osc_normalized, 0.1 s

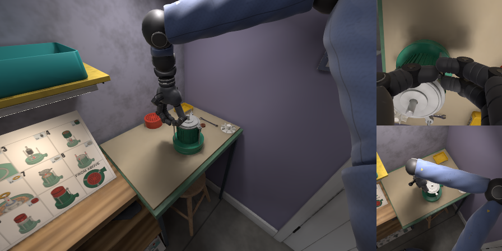R 667 -24 161, 1 -4 -100, 70 71 -3, 0, tips 0 -12 159, 15 5 157, -15 13 161. Base. Head -8 36. Camera 142 -17 535, 80 -12 -59, -15 -99 0

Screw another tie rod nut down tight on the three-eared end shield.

[-0.001, -0.006, 0.002, 0.001, 0.015, 0.222, 0.96, 0.000, -0.013, 0.001, 0.000, 0.015, -0.001, 0.000, 0.012, 0.002, 0.000, 0.000, 0.000, 0.000, 0.000]
